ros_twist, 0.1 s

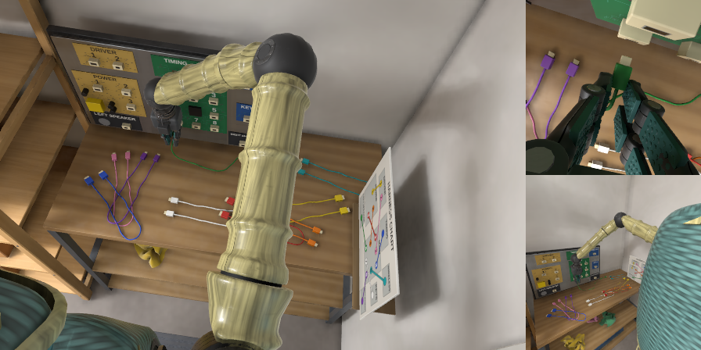R 826 -165 907, 10 -4 -99, -33 -94 0, 15. Camera 33 -214 1954, 49 -17 -85, -21 -98 8

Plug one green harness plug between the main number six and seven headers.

twist: {linear: {x: 0.037, y: -0.019, z: 0.006}, angular: {x: 0.00, y: 0.00, z: 0.00}}
gripper: {position: 0.000}
